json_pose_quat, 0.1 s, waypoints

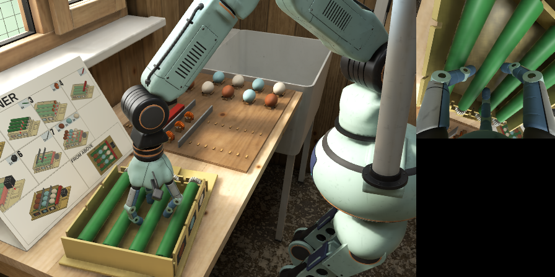R 354 423 49, 0 2 -100, 98 18 0, 55, tips 0 -29 146, 33 21 148, -33 20 147. Base. Camera -12 955 650, 34 -77 -55, -91 -41 0
{"arm": {"position": [0.354, 0.423, 0.049], "rotation": [0.007, -0.641, -0.767, -0.006], "gripper": 0.055, "thumb": [0.000, -0.029, 0.146], "index": [0.033, 0.021, 0.148], "middle": [-0.033, 0.020, 0.147]}, "base": [0.000, 0.000, 0.000]}

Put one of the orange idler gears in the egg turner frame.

{"arm": {"rotation": [0.003, -0.644, -0.765, -0.006], "gripper": 0.058, "index": [0.035, 0.021, 0.148], "middle": [-0.035, 0.021, 0.147]}}
